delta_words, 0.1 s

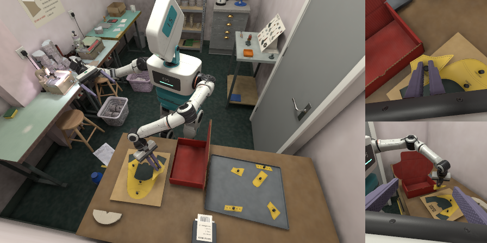R -477 650 770, 78 23 -58, -61 10 -79, 128. L -164 945 395, 40 85 -34, -66 0 -75, 11. Base. Camera 1078, -1 79 62, 100 2 0

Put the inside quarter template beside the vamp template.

R right 0 L left 18 down 41 away 25 cw 3 close 11 B500500500
